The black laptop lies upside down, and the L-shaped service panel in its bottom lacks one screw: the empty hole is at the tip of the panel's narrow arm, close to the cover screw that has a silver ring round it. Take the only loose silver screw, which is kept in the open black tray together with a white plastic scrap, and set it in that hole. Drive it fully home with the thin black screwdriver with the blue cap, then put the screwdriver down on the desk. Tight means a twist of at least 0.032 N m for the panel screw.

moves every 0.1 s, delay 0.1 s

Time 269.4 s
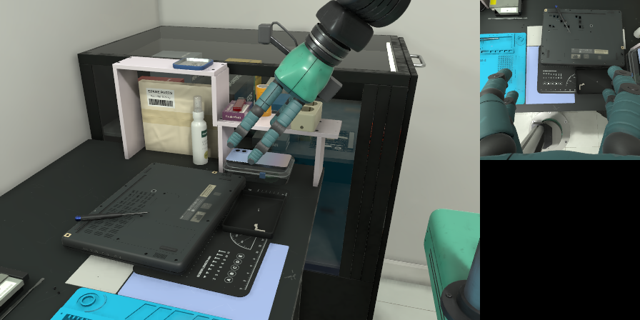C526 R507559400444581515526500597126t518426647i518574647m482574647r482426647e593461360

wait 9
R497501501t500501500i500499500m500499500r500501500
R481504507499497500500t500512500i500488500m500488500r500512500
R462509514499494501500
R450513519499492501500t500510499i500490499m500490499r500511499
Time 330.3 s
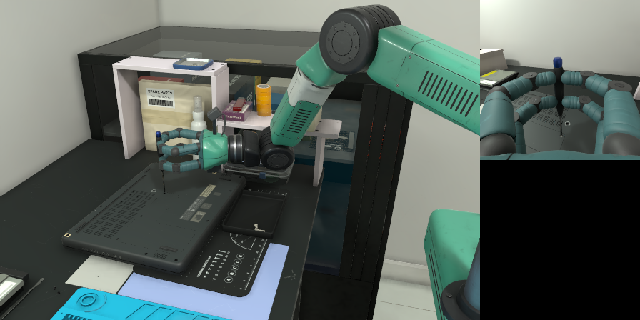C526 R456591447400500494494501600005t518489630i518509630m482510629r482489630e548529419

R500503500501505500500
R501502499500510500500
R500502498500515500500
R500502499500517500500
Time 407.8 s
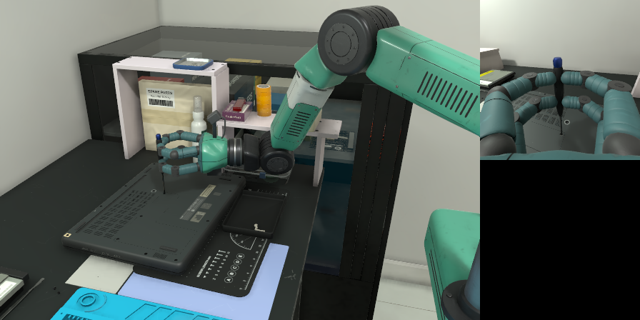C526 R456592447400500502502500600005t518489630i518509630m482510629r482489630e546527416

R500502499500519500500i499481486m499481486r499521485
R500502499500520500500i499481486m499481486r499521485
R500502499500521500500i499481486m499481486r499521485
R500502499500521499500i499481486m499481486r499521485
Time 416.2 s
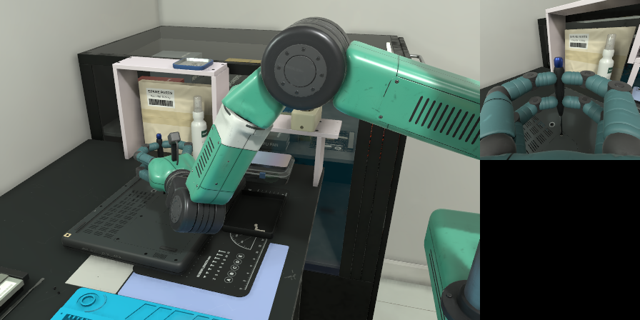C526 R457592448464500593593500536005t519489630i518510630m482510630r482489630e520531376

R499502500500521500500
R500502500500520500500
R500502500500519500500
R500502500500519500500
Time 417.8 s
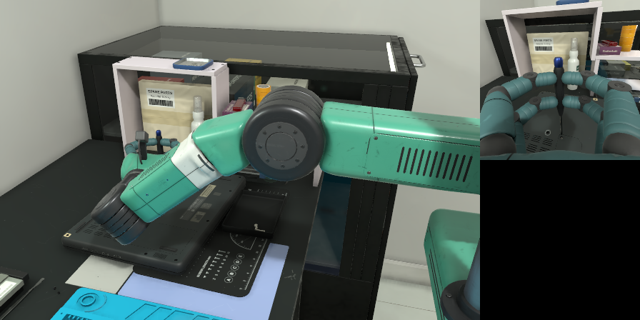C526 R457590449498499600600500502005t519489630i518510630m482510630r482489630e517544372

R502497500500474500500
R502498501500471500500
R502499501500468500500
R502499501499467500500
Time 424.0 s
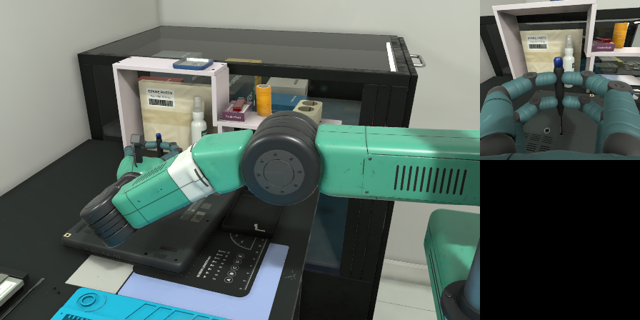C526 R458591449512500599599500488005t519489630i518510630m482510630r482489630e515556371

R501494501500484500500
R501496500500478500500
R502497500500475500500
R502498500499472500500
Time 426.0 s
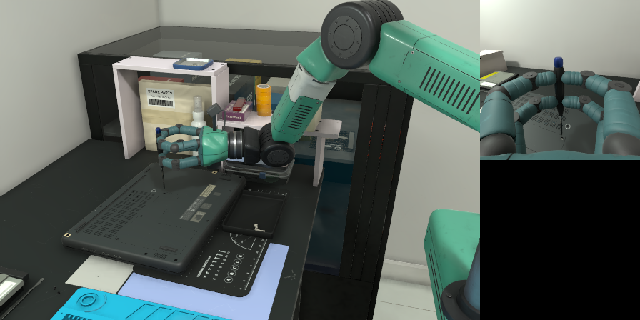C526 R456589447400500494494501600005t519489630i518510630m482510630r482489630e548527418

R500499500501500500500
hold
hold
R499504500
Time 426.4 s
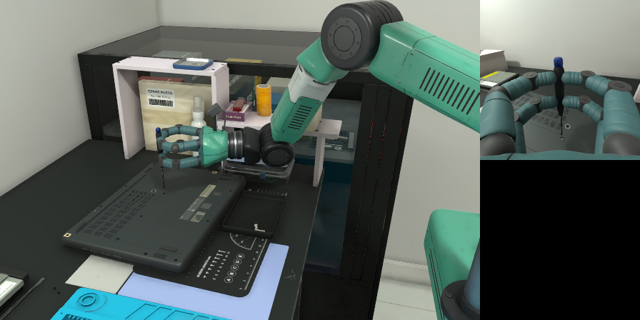C526 R456588447400500494494500600005t519489630i518510630m482510630r482489630e548527418

R499508500
R499510500
R500507500
R500505500t500509495i500480484m500480484r500520487
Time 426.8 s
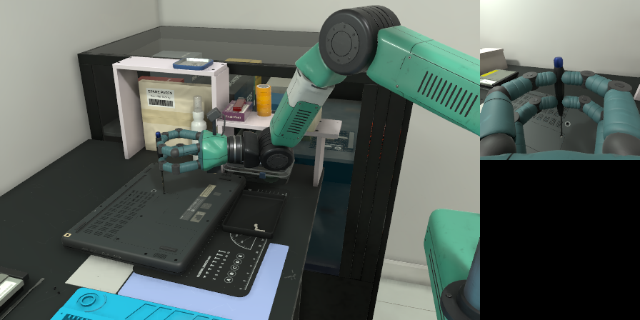C526 R456591447400500494494500600005t519489630i518510630m482510630r482489630e548529419

R500504500500501500500
R500503500500505500500
R501502500500510500500
R500502499500515500500
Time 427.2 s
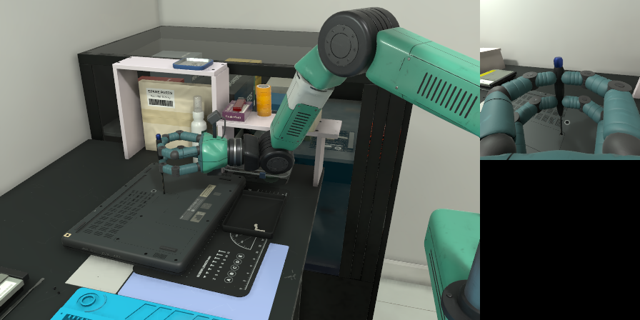C526 R456592447400500500500500600005t519489630i518510630m482510630r482489630e547528417

R500502499500518500500
R500502499500519499500
R500502499500520499500
R500502499499521500500
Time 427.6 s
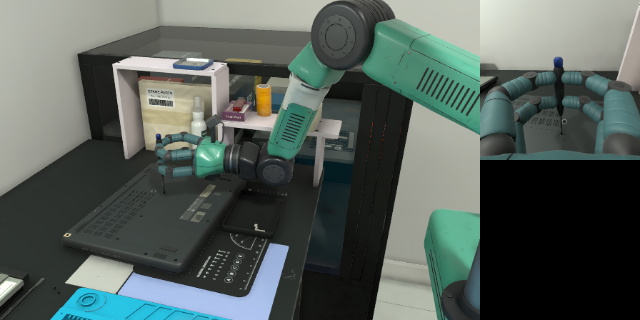C526 R456592447403500524524500597005t519489630i518510630m482510630r482489630e542524410

R500502499500521500500
R500502499500521500500
R499502499500521499500
R499502499500521500500
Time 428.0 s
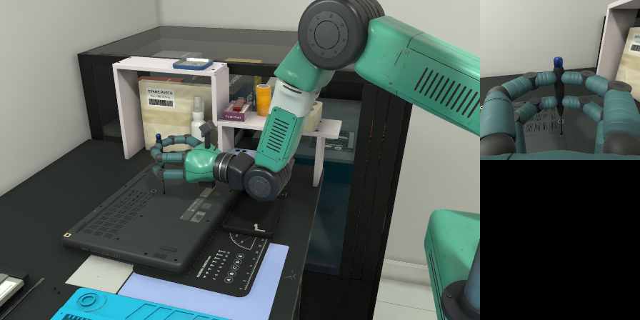C526 R456592448413500549549500587005t519489630i518510630m482510630r482489630e535522401

R499502499500521500500
R500502499500521500500
R500502499500521499500
R500502499500521500500
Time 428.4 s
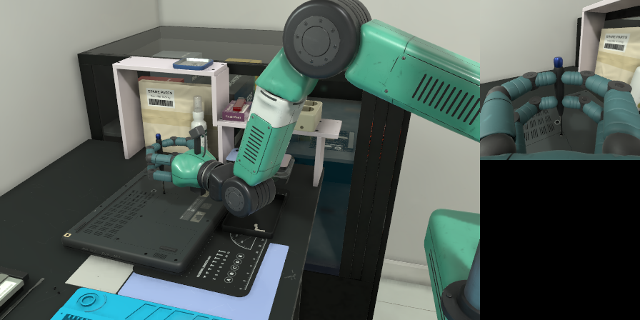C526 R456592448429500570570500571005t519489630i518510630m482510630r482489630e529523390

R499502499499520500500
R499502499499520500500
R499502499500521500500
R499502498500521500500
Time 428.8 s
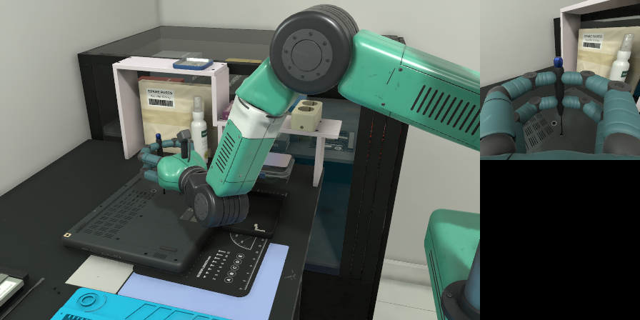C526 R457592449449500586586500551005t519489630i518510630m482510630r482489630e524526381

R499502499500521500500
R500502500500520500500
R499502499500521500500
R499502499500521500500
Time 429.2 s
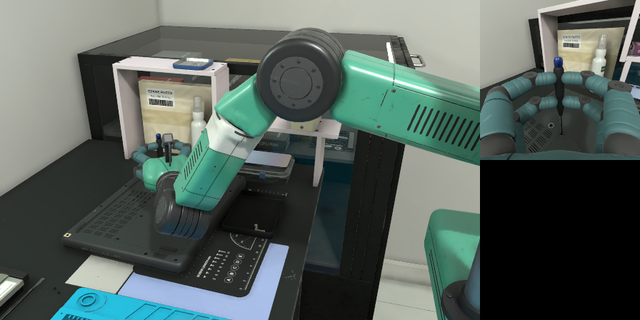C526 R457592449474499597597500526005t519489630i518510630m482510630r482489630e519534375

R499502500499520500500
R500502500499519500500
R500502500500518500500
R499502500500517499500
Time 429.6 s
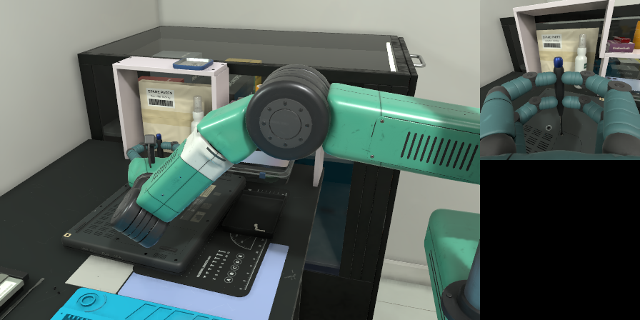C526 R458592449500500600600501500005t519489630i518510630m482510630r482489630e516546372

R499501501500515499500
R500502501500509500500
hold
hold
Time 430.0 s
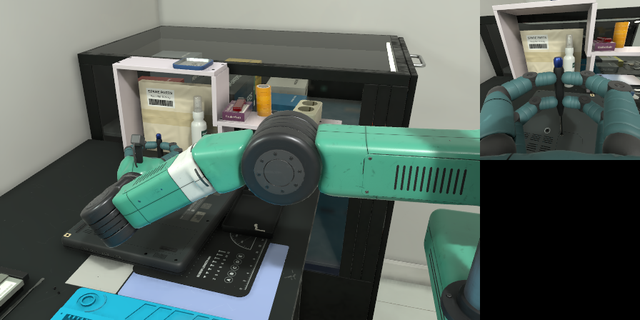C526 R458592449513500599599500487005t519489630i518510630m482510630r482489630e515557371

hold
R500498500
R500495500500499499500
R499493501500494500500
R500493501500487500500
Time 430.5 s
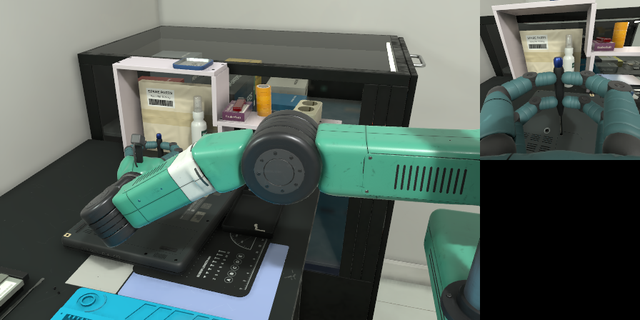C526 R458591449512500599599500488005t519489630i518510630m482510630r482489630e515554371

R501495500500481500500
R502497500500477500500
R502497500500474500500
R502498501500470500500
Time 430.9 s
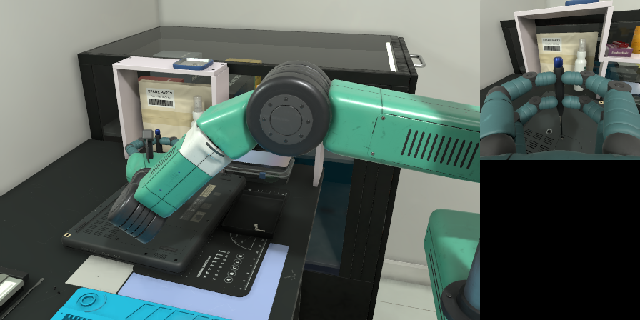C526 R457589449486499599599500514005t519489630i518510630m482510630r482489630e519534374

R502498501500468500500
R502499501499468500500
R501499501499467499500
R501500500500466499500
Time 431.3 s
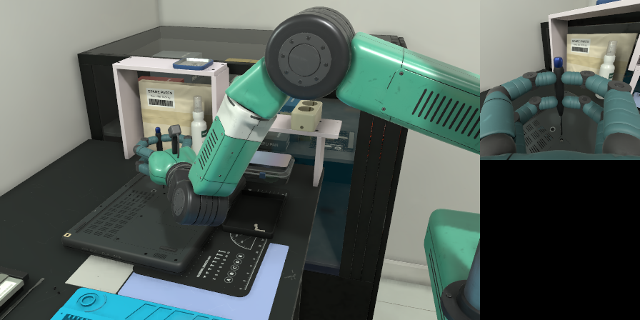C526 R457588449447500585585500553005t519489630i518510630m482510630r482489630e526522384

R501501501500466500500
R501500501500466500500m500480483r501520488
R500500501500467500500
R500500501500467500500
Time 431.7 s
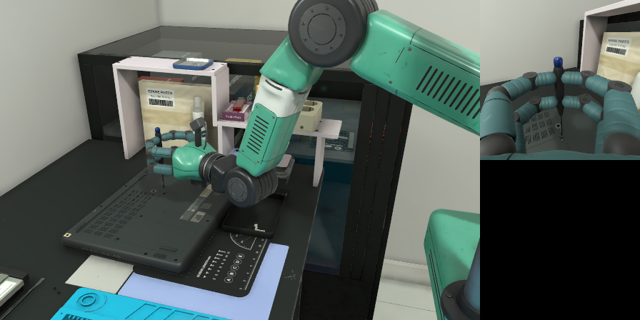C526 R456588448416500554554500584005t519489630i518510630m482510630r482489630e536519400

R500500502500466501500
R501500503501466501500
R501500503501469500500
R500500502501476500500
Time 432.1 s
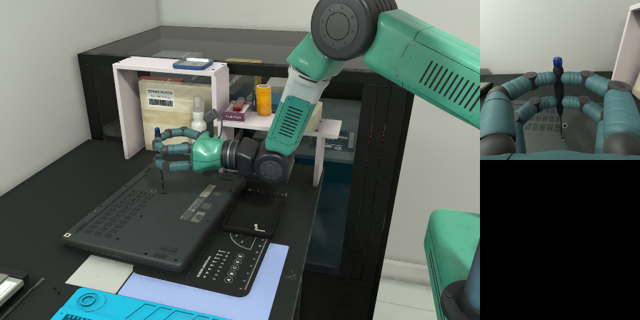C526 R456588447401500514514501599005t519489630i518509630m482510629r482488630e546523414

R500500501501484500500
hold
R500500500500497500500
hold
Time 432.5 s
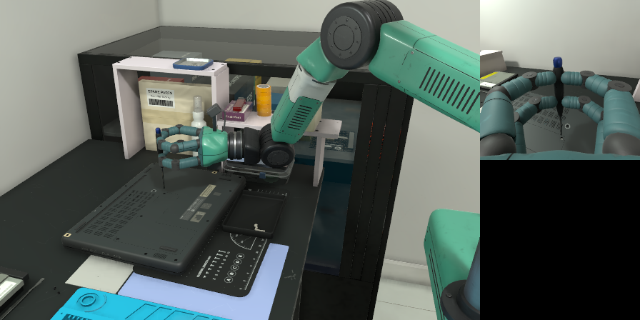C526 R456588447400500495495500600005t519489630i518509630m482510629r482488630e548527418

hold
R499504501
R499508501
R500509501
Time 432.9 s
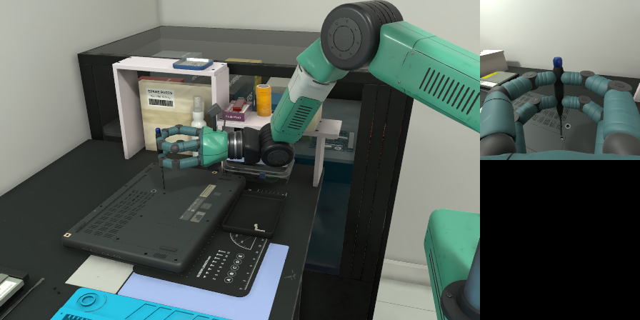C526 R456589447400500494494501600005t519489630i518509630m482510629r482488630e548528418

R500507500
R500505500
R500504500500501500500i501481485m501480485r501520487
R500503500500505500500
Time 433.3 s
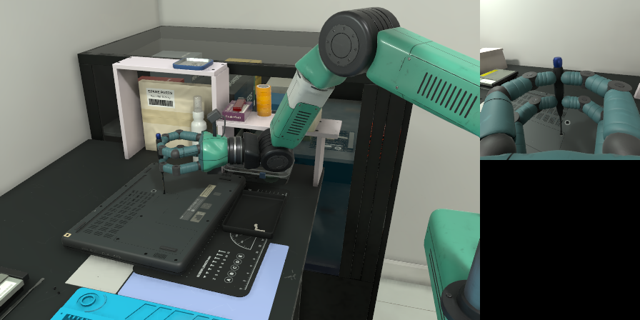C526 R456592447400500494494501600005t519489630i518509630m482510629r482488630e547530419

R501502499500510500500
R500502498500514500500
R500502499500517500500
R500502499500519500500
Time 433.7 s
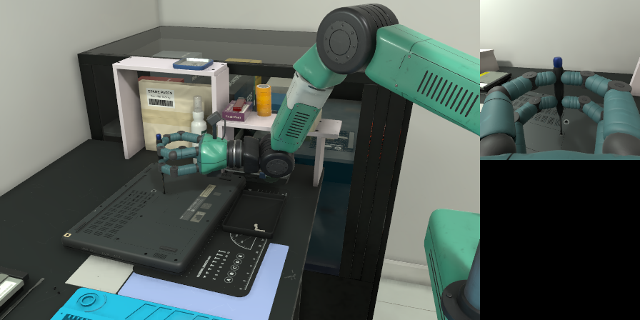C526 R456592447400499508508501600005t519489630i518509630m482510629r482488630e545526415

R500502499500521499500
R500502499500521499500
R500502499500521499500
R500502499500521500500
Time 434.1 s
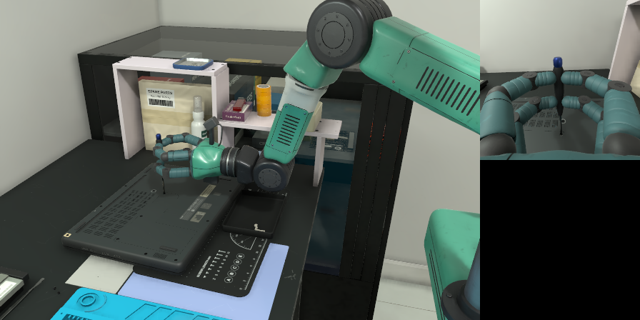C526 R456592448406500533533500594005t519489630i518509630m482510630r482488630e539523406

R500502498500521500500
R500502498500521500500
R499502499500521499500
R499502499500521499500
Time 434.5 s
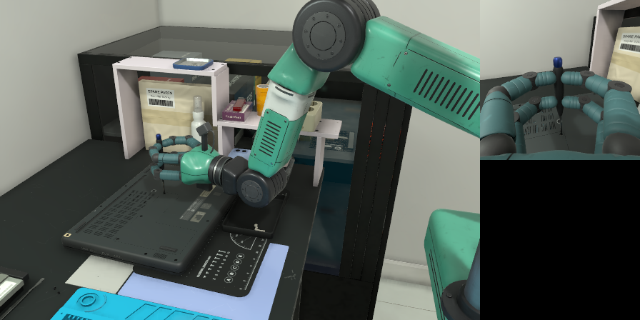C526 R456592448418500557557500582005t519489630i518509630m482510630r482488630e532522396

R499502499500521500500t499510494i501481485m501481485r501521486
R500502499500520500500
R500502499500521500500
R500502499500521500500
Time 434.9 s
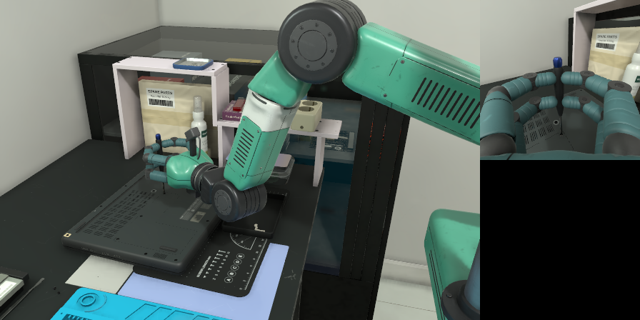C526 R457592448436500576576500564005t518489630i518509630m482510629r482489630e526524386

R499502499500521500500
R499502499500520500500
R499502499500521500500
R499502499500521500500
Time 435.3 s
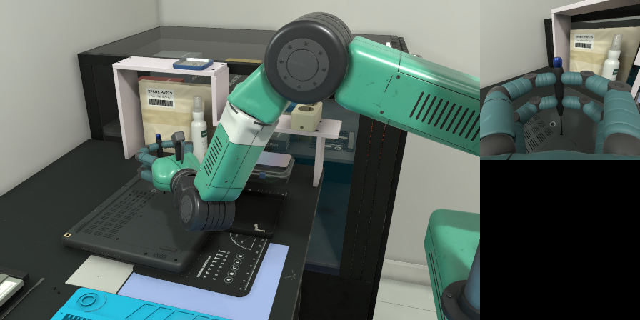C526 R457592449458499591591500542005t518489630i518509630m482510629r482489630e521530378

R499502499499520500500
R500502499499520500500
R500502500500520499500
R499502500500520499500
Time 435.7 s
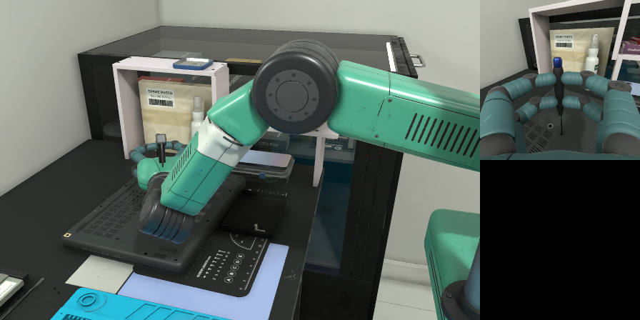C526 R458592449484500599599501516005t518489630i518509630m482510630r482489630e518539373

R499502500500519500500
R500502500500517500500
R500502500500514500500
R500502500500509500500
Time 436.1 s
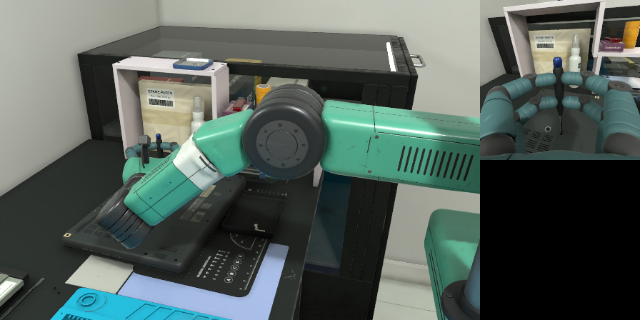C526 R458592449508500600600500492005t518489630i518509630m482510629r482489630e515554371

hold
hold
hold
R500498501
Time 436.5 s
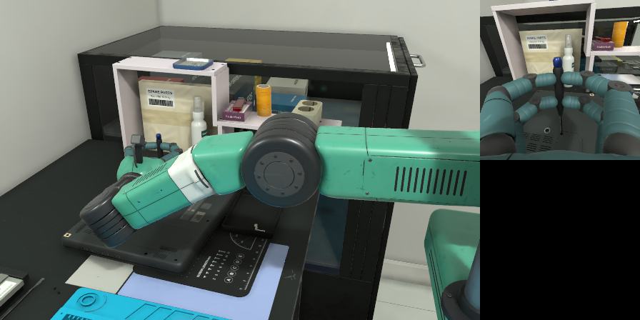C526 R458592449514500599599501487005t518489630i518509630m482510630r482489630e515558371

R500495501500499499500
R500493501500493499500
R500493500500487500500
R501495500500481500500
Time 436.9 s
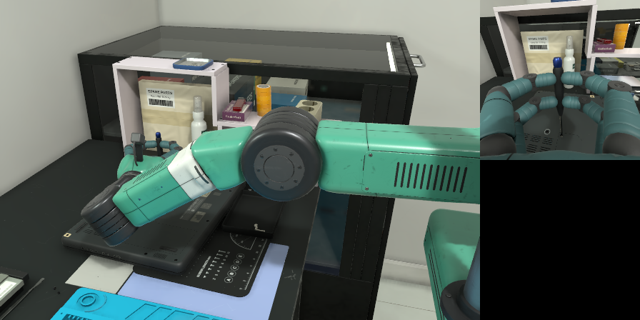C526 R458590449508500600600500492005t518488630i518509630m482510629r482489630e516548372

R502497500500477500500
R502498501500473500500
R502498501499470500500
R502499501499468500500
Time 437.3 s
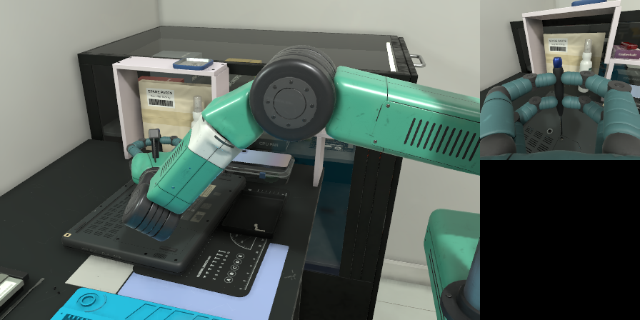C526 R457589449476499597597500524005t518488630i518509630m482510629r482489630e520530376

R502499501499468500500
R501499501500468500500t501511493i500481486m500481486
R501499501500467500500
R501500501500466500500
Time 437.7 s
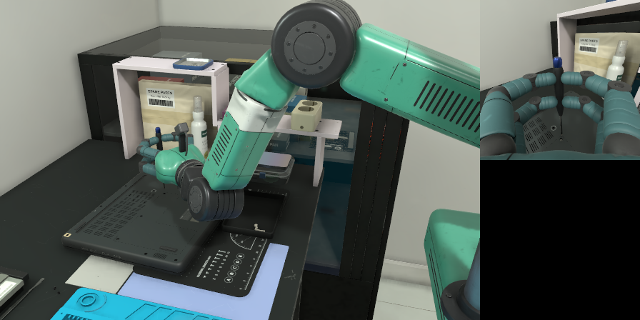C526 R457588449442500582582500558005t518489630i518509630m482510629r482489630e526522384

R501500501500466500500
R500500501500467500500
R500500501501467500500
R500499502501466500500
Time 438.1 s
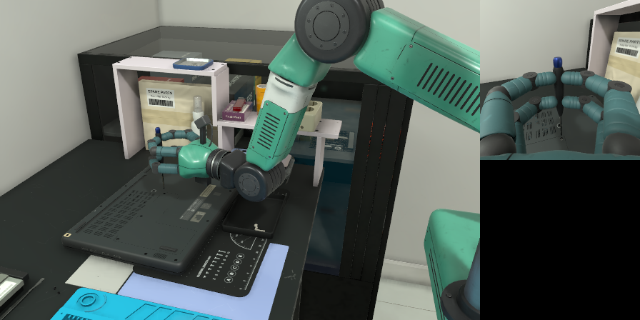C526 R456588448411500545545501589005t519489630i518509630m482510629r482489630e539519404

R500500503501466500500
R501500503501469500500
R501501502501476500500
R500501501500484500500
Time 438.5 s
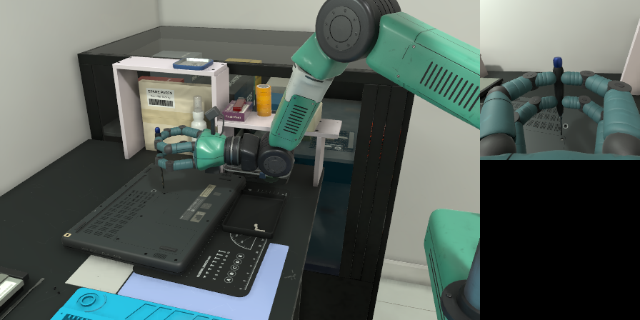C526 R456588447400500505505500600005t519489630i518509630m482510629r482489630e547525416

R499500500500492500500
hold
hold
hold
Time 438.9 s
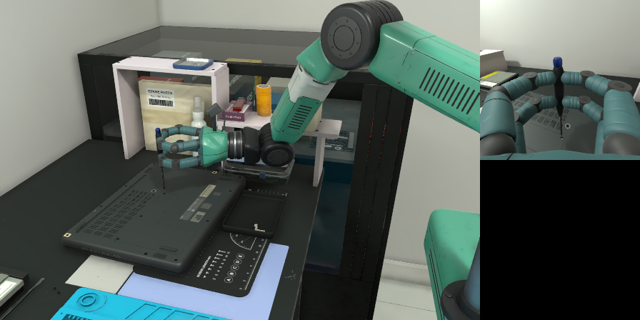C526 R456588447400500494494500600005t519489630i518509630m482510629r482489630e548527418

R500504500
R500508500
R500509500
R500507500
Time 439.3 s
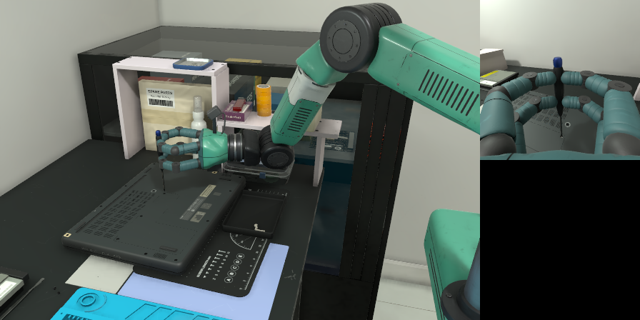C526 R456591447400500494494500600005t519489630i518509630m482510629r482489630e548528418

R500505500
R500504500
R500503500500505500500
R500502500500510500500
